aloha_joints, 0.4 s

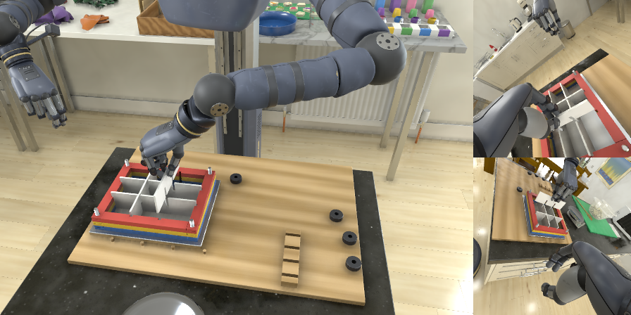R joints 21 62 -29 114 84 -64 -34, 441 -247 145, 0 1 -100, 42 91 1, 28, tips 14 25 124, 24 68 126, 7 68 125, -10 40 66, -22 39 59. L joints 58 44 -74 102 83 -51 -25, 495 86 126, 1 -5 -100, -28 96 -5, 0, tips 15 -40 124, 24 -52 126, 6 -54 125, -10 -42 56, -21 -38 54. Torso joints 873. Base. Camera 994 454 635, -72 -30 -62, -37 93 -2
[1.008, 0.775, -1.284, 1.776, 1.446, -0.885, -0.444, 0.00, 0.015, -0.040, 0.124, 0.024, -0.052, 0.126, 0.006, -0.054, 0.125, -0.010, -0.042, 0.056, -0.021, -0.038, 0.054, 0.374, 1.081, -0.514, 1.989, 1.465, -1.112, -0.590, 0.29, 0.014, 0.025, 0.124, 0.024, 0.068, 0.126, 0.007, 0.068, 0.125, -0.010, 0.040, 0.066, -0.022, 0.039, 0.059, 0.873, 0.000, 0.000, 0.000]

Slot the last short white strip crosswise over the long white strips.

[0.984, 0.769, -1.291, 1.756, 1.437, -0.863, -0.465, 0.00, 0.018, -0.061, 0.114, 0.021, -0.041, 0.121, 0.006, -0.045, 0.120, -0.010, -0.042, 0.057, -0.020, -0.038, 0.055, 0.374, 1.082, -0.514, 1.989, 1.465, -1.111, -0.590, 0.29, 0.015, 0.024, 0.124, 0.024, 0.068, 0.126, 0.007, 0.068, 0.125, -0.010, 0.040, 0.066, -0.021, 0.039, 0.059, 0.873, 0.000, 0.000, 0.000]
